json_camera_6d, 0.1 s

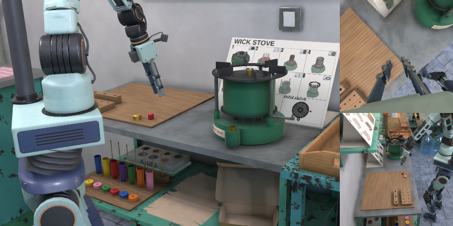R -42 -86 1595, 31 86 41, 42 26 -87, 35. Base. Camera 1408, -5 -95 -31
{"arm": {"position": [-0.042, -0.086, 1.595], "rotation": [0.852, -0.445, 0.277, 0.421, 0.265, -0.868], "gripper": 0.035}, "base": [0.000, 0.000, 0.000]}

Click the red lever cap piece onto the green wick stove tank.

{"arm": {"position": [-0.070, -0.066, 1.625], "rotation": [0.852, -0.449, 0.271, 0.417, 0.267, -0.869], "gripper": 0.035}, "base": [0.000, 0.000, 0.000]}
